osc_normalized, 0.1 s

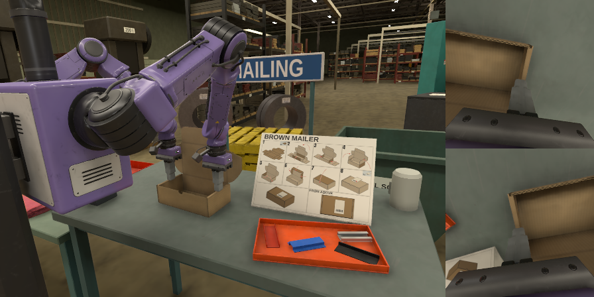R 480 -134 84, 1 1 -100, -3 100 1, 0. L 471 92 84, 2 -1 -100, -3 100 -1, 0. Base. Camera -247 -694 476, 78 57 -27, 58 -81 -4

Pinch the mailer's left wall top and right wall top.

[-0.005, 0.003, 0.075, 0.000, 0.000, 0.000, 0.99, 0.003, -0.008, 0.075, 0.000, 0.000, 0.000, 0.99, 0.000, 0.000, 0.000]
